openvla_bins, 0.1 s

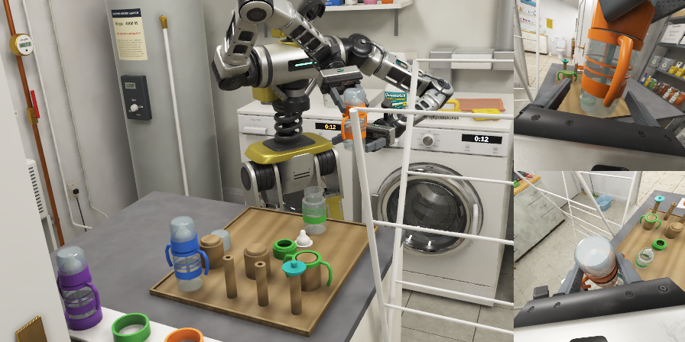R 255 -172 1402, 31 80 -52, -94 18 -28, 57. L 255 -73 1430, -73 30 -61, -68 -21 70, 99. Base. Camera 655, -8 -93 -36

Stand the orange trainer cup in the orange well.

128 128 128 128 128 128 108 128 128 128 128 128 128 254 128 128 128
